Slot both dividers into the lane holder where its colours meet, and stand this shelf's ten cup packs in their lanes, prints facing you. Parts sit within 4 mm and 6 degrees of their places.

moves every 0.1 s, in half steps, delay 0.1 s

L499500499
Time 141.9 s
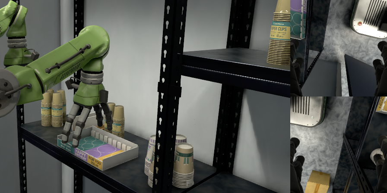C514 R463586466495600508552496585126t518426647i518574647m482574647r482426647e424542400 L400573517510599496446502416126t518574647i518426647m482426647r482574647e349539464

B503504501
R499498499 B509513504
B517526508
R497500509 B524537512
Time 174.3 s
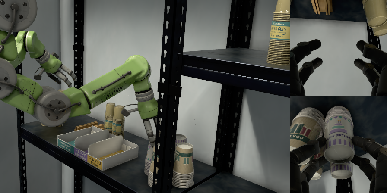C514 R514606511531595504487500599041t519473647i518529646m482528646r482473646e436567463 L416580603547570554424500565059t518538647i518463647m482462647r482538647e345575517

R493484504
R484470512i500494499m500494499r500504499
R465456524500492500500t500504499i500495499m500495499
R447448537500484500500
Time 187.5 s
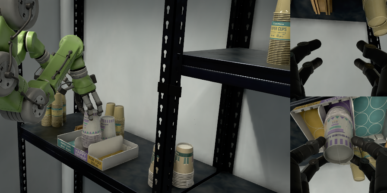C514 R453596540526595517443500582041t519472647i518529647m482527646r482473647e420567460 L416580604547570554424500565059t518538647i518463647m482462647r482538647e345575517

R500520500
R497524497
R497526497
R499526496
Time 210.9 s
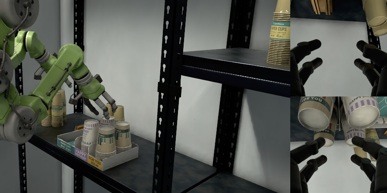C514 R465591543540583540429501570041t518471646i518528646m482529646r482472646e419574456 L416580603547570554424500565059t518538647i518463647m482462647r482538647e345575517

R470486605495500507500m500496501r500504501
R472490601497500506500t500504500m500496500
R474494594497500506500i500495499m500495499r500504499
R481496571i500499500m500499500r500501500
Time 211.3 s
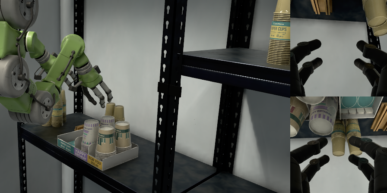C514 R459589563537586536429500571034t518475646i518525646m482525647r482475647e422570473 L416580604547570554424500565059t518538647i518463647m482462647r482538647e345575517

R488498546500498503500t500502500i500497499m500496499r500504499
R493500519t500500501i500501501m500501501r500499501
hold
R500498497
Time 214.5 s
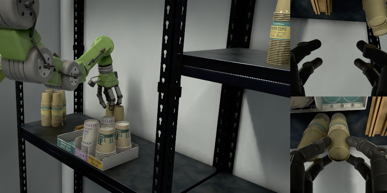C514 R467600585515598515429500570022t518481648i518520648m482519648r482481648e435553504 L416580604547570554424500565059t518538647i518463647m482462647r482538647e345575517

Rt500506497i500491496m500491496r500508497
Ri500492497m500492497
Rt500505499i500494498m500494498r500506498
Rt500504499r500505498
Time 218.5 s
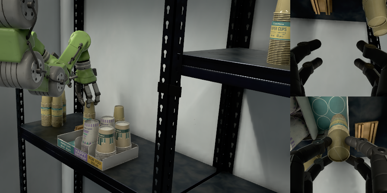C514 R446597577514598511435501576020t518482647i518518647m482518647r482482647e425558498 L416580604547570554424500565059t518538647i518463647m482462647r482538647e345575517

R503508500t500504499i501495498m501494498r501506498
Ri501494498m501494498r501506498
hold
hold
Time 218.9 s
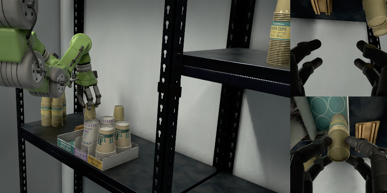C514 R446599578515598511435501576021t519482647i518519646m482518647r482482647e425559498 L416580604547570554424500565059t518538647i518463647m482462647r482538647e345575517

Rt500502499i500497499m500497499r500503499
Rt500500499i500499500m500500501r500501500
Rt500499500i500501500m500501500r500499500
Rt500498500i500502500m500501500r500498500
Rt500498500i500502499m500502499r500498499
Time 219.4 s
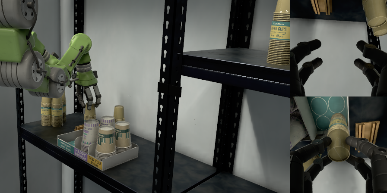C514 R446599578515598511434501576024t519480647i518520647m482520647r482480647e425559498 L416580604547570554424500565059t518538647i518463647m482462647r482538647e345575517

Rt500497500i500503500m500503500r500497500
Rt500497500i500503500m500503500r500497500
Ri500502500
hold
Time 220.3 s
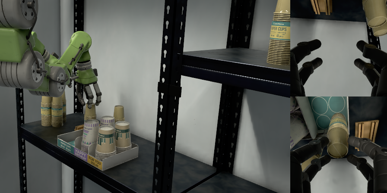C514 R446596578515598511434501576031t519477647i518523646m482523647r482477647e425558498 L416580604547570554424500565059t518538647i518463647m482462647r482538647e345575517

R538466471514502485500
R553474460521502476500e499530442
R562484455524502473500m500501500e495538429
R557496459523504474500
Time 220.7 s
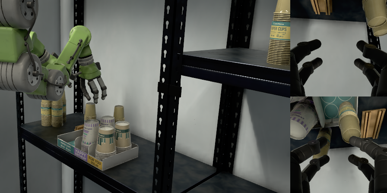C514 R454589573525595520435501576036t519474647i518526646m482526646r482474647e425560491 L416580604547570554424500565059t518538647i518463647m482462647r482538647e345574517

R544504468516502482500
R529504479509502489500
R513502491
R503502497500500497500
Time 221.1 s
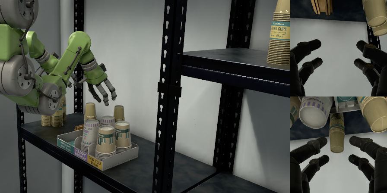C514 R464588566538587532436499577036t519474647i518526646m482526646r482474647e424567479 L416580603547570554424500565059t518538647i518463647m482462647r482538647e345574517

hold
hold
R504500502497500506500t500501500i500499500r500501500
R512502508491500511500
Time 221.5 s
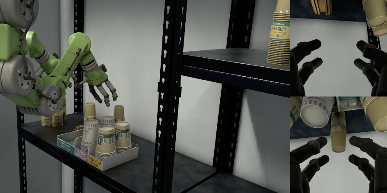C514 R465589566539587532436500577036t519474647i518526646m482526646r482474647e424568479 L416580604547570554424500565059t518538647i518463647m482462647r482538647e345574517

R522506515485498516500
R526510520482498522500
R529512523479498524500
R530510524477498526500r500499500
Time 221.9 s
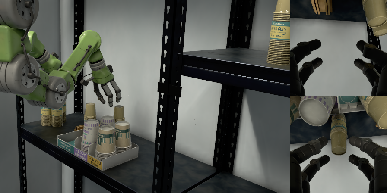C514 R469591570526594521435501576035t519475647i518525646m482526646r482475647e432560491 L416580604547570554424500565059t518538647i518463647m482462647r482538647e345574517

R530508521480498526500
R527510518482498525500
R522516515486498518500
R516520512491498511500
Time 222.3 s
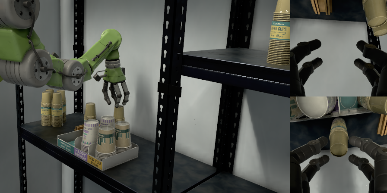C514 R474593574509599508434500575035t519475647i518525646m482526646r482474647e439551501 L416580604547570554424500565059t518538647i518463647m482462647r482538647e345574517

R507522505
R503520500
R500512497
hold
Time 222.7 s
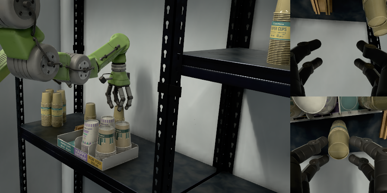C514 R477598576504600503434500575035t519475647i518525646m482526646r482474647e442548504 L416580604547570554424500565059t518538647i518463647m482462647r482538647e345574517

hold
hold
Rt500505500i500496500m500496500r500505500
hold
Rt500505500i500496500m500496500r500505500
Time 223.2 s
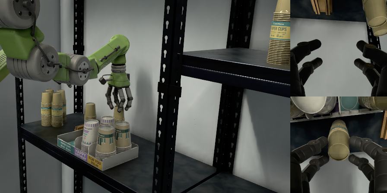C514 R477599576504600503434500575032t519476647i518524646m482525646r482475647e442549504 L416580604547570554424500565059t518538647i518463647m482462647r482538647e345574517

Rt500505500i500496500m500496500r500505500
Rt500505500i500496500m500496500r500505500
Rt500505500i500496500m500496500r500505500
Rt499500500i500499500m500501500r500502500
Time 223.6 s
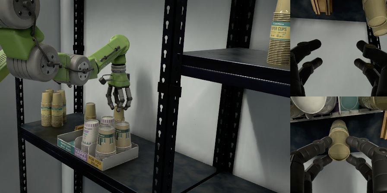C514 R477599576504600504434500575021t519483647i518520646m482520646r482481647e442549504 L416580604547570554424500565059t518538647i518463647m482462647r482538647e345574517

Rt500503499i500495499m500495499r500505498
Rt500505498i500493498m500493498r500507497
hold
hold
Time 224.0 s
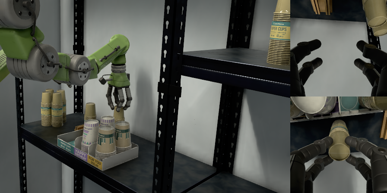C514 R477599576504600504434500575018t519484647i518518647m482519646r482483646e442549504 L416580604547570554424500565059t518538647i518463647m482462647r482538647e345574517

Rr500505498
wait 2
R497478500
R494454503
R486426505500498500500
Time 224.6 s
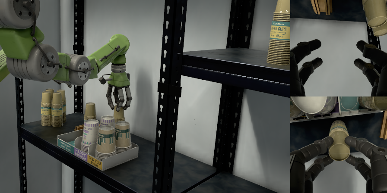C514 R476597576504600503434500575018t519484646i518518647m482519646r482483646e442548504 L416580604547570554424500565059t518538647i518463647m482462647r482538647e345574517

R476410503
R465400494499496501500
R453402483499494501500
R442414469500494500500
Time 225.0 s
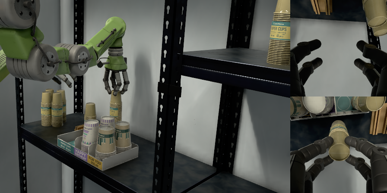C514 R472580577504600504432500574018t519485646i518518647m482519646r482483646e441540506 L416580604547570554424500565059t518538647i518463647m482462647r482538647e345574517

R436434456499492501500
R439468450499492501500
R445498450499492501500
R458534462499494501500
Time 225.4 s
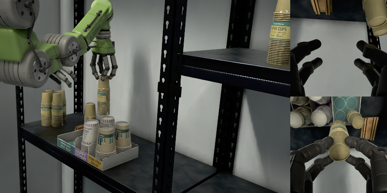C514 R459566569504600505428500570018t519485646i518518647m482519646r482483646e434534499 L416580604547570554424500565059t518538647i518463647m482462647r482538647e345574517

R469554477499494501500
R482558492
R493542501497498500500
R497522503
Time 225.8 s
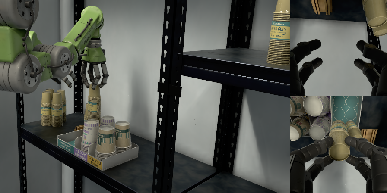C514 R452576564503600504426500567018t519485646i518518647m482519646r482483646e430544493 L416580604547570554424500565059t518538647i518463647m482462647r482538647e345574517

R497506500
hold
hold
R507514502501498501500
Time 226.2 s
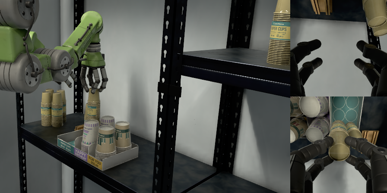C514 R452578564504600503425501567018t519485646i518518647m482519646r482483646e430544493 L416580604547570554424500565059t518538647i518463647m482462647r482538647e345574517

R512532508e508514503
R514542509501500501500
R510546508503500503500
R508548503
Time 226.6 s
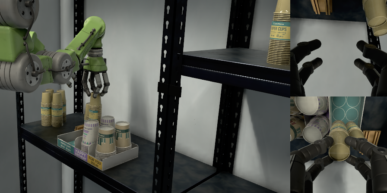C514 R454584566502600503425500566018t519485646i518518647m482519646r482483646e431547494 L416580604547570554424500565059t518538647i518463647m482462647r482538647e345574517

R507546502
R507536505500500500500
R507526505
R507520505
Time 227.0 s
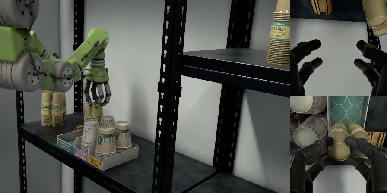C514 R456594567501600504425498566018t519485646i518518647m482519646r482483646e432553494 L416580604547570554424500565059t518538647i518463647m482462647r482538647e345574517

R504518502
R500510500
hold
hold
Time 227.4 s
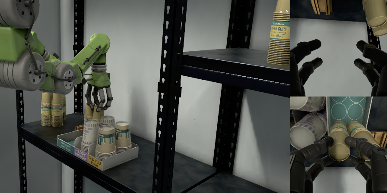C514 R457598568501600504425498566018t519485646i518518646m482519646r482483646e432554495 L416580604547570554424500565059t518538647i518463647m482462647r482538647e345574517

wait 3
Rt500502500i500497499m500497499r500502500
Rt500499500i500499500m500499500r500501500
Ri500501500m500501500r500499500
Rt500498500i500502500m500502500r500498500
R501500499i500502500m500502500
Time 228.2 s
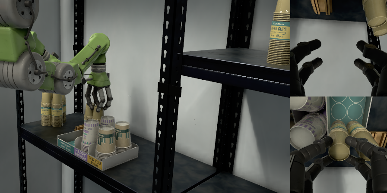C514 R456598568501600504425498566020t519483647i518519647m482520646r482481646e432554495 L416580604547570554424500565059t518538647i518463647m482462647r482538647e345574517

Ri500502500m500502500
hold
hold
Rm500499500
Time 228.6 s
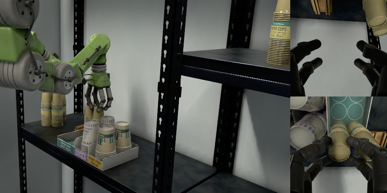C514 R457598568501600504425498566023t519482647i518521647m482522647r482481647e432554495 L416580604547570554424500565059t518538647i518463647m482462647r482538647e345574517

Rm500498500
Rt500498500i500499500
hold
hold
hold
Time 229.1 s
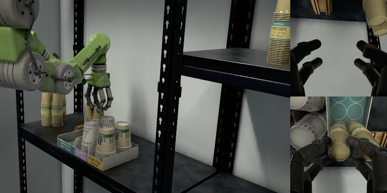C514 R457598568501600504425498566024t519480647i518520647m482521646r482481647e432554495 L416580604547570554424500565059t518538647i518463647m482462647r482538647e345574517

R500482497 L490504498499492501500t500494500i500506500m500506500r500494500
R503468494t500497500i500502500m500502500r500497500 L482508498494482503500t500488500i500511500m500512500r500489500
R521466481503500497500t500492500i500508500m500508500r500492500 L476512497488470505500t500487500i500512500m500512500r500488500
R539474465506502492500t500487500i500513500m500513500r500486500 L473516497484460506500t500496499i500505499m500505499r500495499
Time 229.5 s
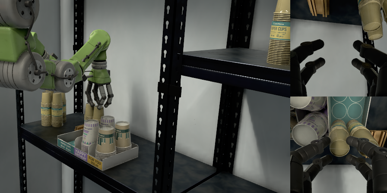C514 R457594568502600504425498566027t519478647i518521647m482521647r482479647e432553495 L413581604541572556419501558043t518529647i518470647m482470647r482531647e345574516

R559476449515504484500t500485500i500515500m500515500r500485500 L470516497481454506500t500489497i500516496m500516496r500484496
R571476441522506477500r500489500 L468516497480452507500t500498500i500503500m500504500r500496500
R578476435526506472500 L470516497481454509500t500492498i500510497m500511497r500490497
R578476435527506470500 L473516497483458508500t500503501i500496501m500496501r500504501
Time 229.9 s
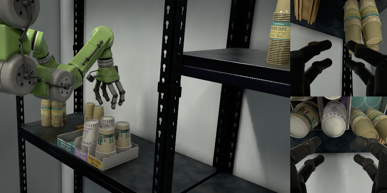C514 R471589557515597517427499568058t519463647i518536647m482536647r482464647e433557485 L406585604518581555404503528025t518521646i518480645m482480646r482520646e348572519

R578478435526506472500 L477512499487468506500i500496501m500496501
R578480435526508472500 L482508500491480505500i500495502r500505502
R578482435527508470500 L489504499
R578484435527508470500 L496500498499496501500
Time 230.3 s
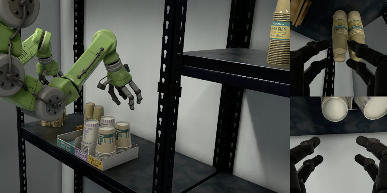C514 R489584544536587535430500572060t519462647i518538647m482538647r482463647e430567469 L401588603504586550400500507030t518523646i518477646m482478646r482523646e352570522

R575484437524506473500
R568486444522506477500
R552488459515506484500
R533492473508502490500
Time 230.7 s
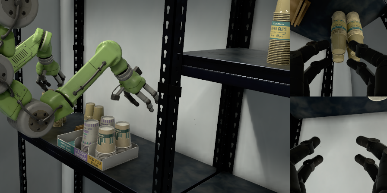C514 R505580532552572547433499575060t519462647i518538647m482538647r482462647e426574457 L401588603503587550400500506030t518523646i518477646m482477646r482523647e352570523

R516496485
hold
R499498499
hold
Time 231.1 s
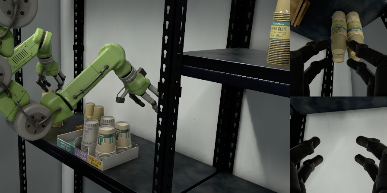C514 R508580529554569548434500575060t519462647i518538647m482538647r482462647e425575455 L401588603503587550400500506030t518523646i518477646m482477646r482523647e352570523

hold
hold
R497500500
hold
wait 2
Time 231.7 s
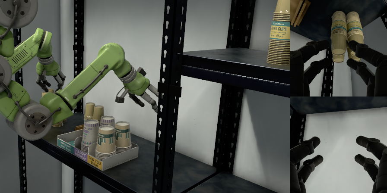C514 R508580530554569548434500575060t519462647i518538647m482538647r482462647e425575455 L401588603503587550400500506030t518523646i518477646m482477646r482523647e352570523

L498502507494500500500
L499506514487502501500
L500508524477502502500
L500510533472502501500
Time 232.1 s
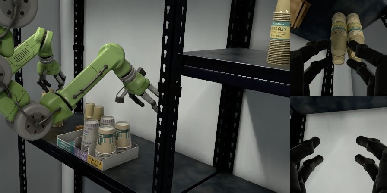C514 R508580530554569548434500575060t519462647i518538647m482538647r482462647e425575455 L401590605503590544400500507030t518523646i518477646m482477646r482523647e353569525

L501510537467502503500
L502510538466502504500
L501508537467500503500
L500510535470500500500
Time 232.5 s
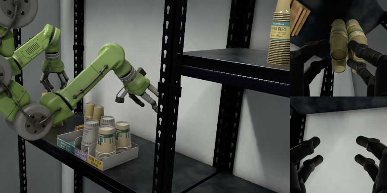C514 R508580530554569548434500575060t519462647i518538647m482538647r482462647e425575455 L402592613501598521400499508030t518523646i518477646m482477646r482523647e360561539

L500516527476502500500
L499522520484502501500
L498524510
L500520503
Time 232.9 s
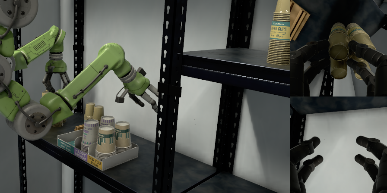C514 R508580530554569548434500575060t519462647i518538647m482538647r482462647e425575455 L402597618500600505400500509030t518523646i518477646m482477646r482523647e364555551

L500512497
hold
hold
hold
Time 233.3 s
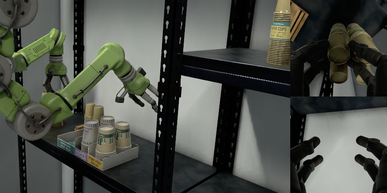C514 R508580530554569548434500575060t519462647i518538647m482538647r482462647e425575455 L402599618501600505400500509030t518523646i518477646m482477646r482523647e364557551

Lt500498500i500502500m500502500r500497500
Lt500496500i500504500m500504500r500495500
L499498499t500496500i500504500m500504500r500495500
Lt500496500i500504500m500504500r500495500
Lt500496500i500504500m500504500r500495500
Lt500500501i500501500m500501500r500499500
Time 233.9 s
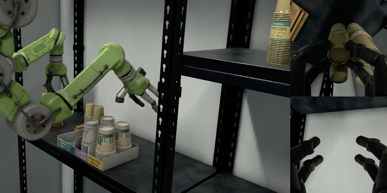C514 R508580530554569548434500575060t519462647i518538647m482538647r482462647e425575455 L402599618501600505400500509022t518519647i518481647m482481647r482518647e364557551

Lt500497499i500505498m500505498r500495498
Lt500496498i500507497m500507497r500493497
Li500506498m500506498
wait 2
L506486486
L516474472500502500500
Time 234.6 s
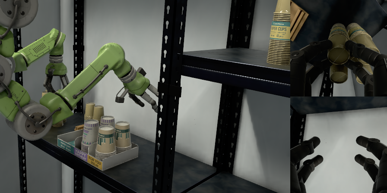C514 R508580530554569548434500575060t519462647i518538647m482538647r482462647e425575455 L402599618501600505400500509020t519518646i518482646m482482646r482517646e364557551

L530468449500512500500
L545466427500522500500
L551464413500530500500
L556464409499532501500
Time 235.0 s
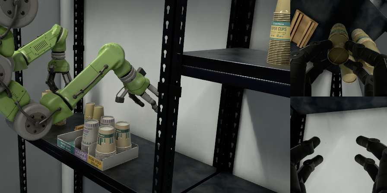C514 R508580530554569548434500575060t519462647i518538647m482538647r482462647e425575455 L408593608501600506402500517020t519518646i518482646m482482646r482517646e365555545

L557466408499534501500
L557470408497534500500
L557472408497534500500
L559474407499536499500
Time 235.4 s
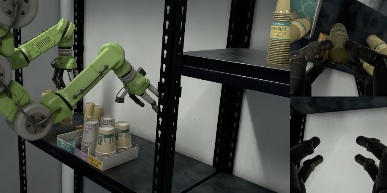C514 R508580530554569548434500575060t519462647i518538647m482538647r482462647e425575455 L422585587502600505410500544020t519518646i518482646m482482646r482517646e368551534

L559476407500536500500
L557478408500534500500
L556480412497532500500
L551484419497528500500
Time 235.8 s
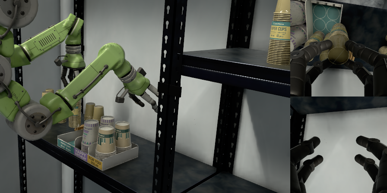C514 R508580530554569548434500575060t519462647i518538647m482538647r482462647e425575455 L433581569503600505422499563020t519518646i518482646m482482646r482517646e371548529

L539488438499518499500
L525492459499508499500
L512496481
hold
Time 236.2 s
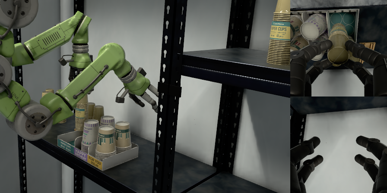C514 R508580530554569548434500575060t519462647i518538647m482538647r482462647e425575455 L442579556503600504432500574020t519518646i518482646m482482646r482517646e375546525

hold
hold
hold
hold
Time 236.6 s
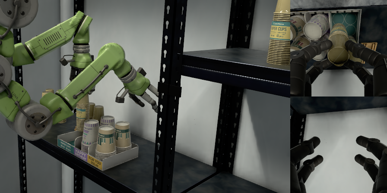C514 R508580530554569548434500575060t519462647i518538647m482538647r482462647e425575455 L443579555504600503432500574020t519518646i518482646m482482646r482517646e375546525

L494498500
hold
L497498500
hold
hold
